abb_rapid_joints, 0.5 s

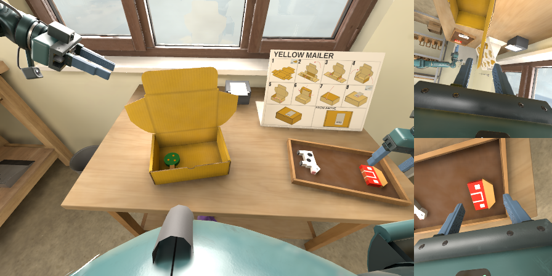R joints 111 97 -119 89 -92 81 -166, 326 -596 835, 0 0 -100, -36 -93 -1, 75. L joints 102 47 -95 69 -33 76 -71, 556 179 1072, 1 -82 -57, 100 1 0, 39. Torso joints 328. Base. Head -8 46. Camera 109 -11 1257, 69 -10 -72, -14 -99 0
T_ROB_R: MoveAbsJ [110.8,97.1,-119.0,88.9,-92.0,81.5,-166.2], vmax, fine, tool0;
T_ROB_R: g_MoveTo 74.9;
T_ROB_L: MoveAbsJ [102.5,46.8,-94.5,68.7,-32.6,76.3,-70.6], vmax, fine, tool0;
T_ROB_L: g_MoveTo 39.0;
Set_torso [328.2];
Set_base [0.0,0.0,0.0];
Set_head [-8.0,46.1];

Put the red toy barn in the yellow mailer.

T_ROB_R: MoveAbsJ [106.4,96.0,-123.0,88.6,-91.1,73.0,-164.6], vmax, fine, tool0;
